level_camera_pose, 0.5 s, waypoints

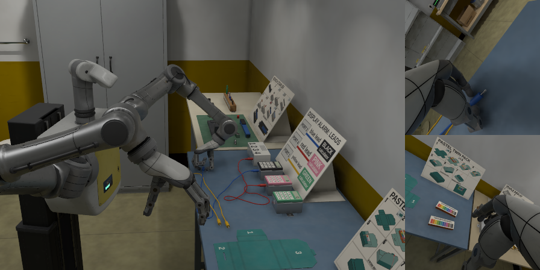R -52 508 844, 0 100 0, 99 0 -15, 104, tips 9 -10 133, 25 112 135, 6 113 135, -11 113 131. L 16 881 1831, -2 97 -24, 100 0 -8, 9, tips 17 -33 122, 18 -69 123, 7 -47 80, -11 -43 71. Base. Camera 886, 1 36 93, 100 -1 0
R487627461500600500599500485104t500500500i500500500m500500500r500500500 L504720708498597476600500492009t500500500i500500500m500500500r500500500 B500500500

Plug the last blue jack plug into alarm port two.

L504720708498597475600500492000t502491500i501507501
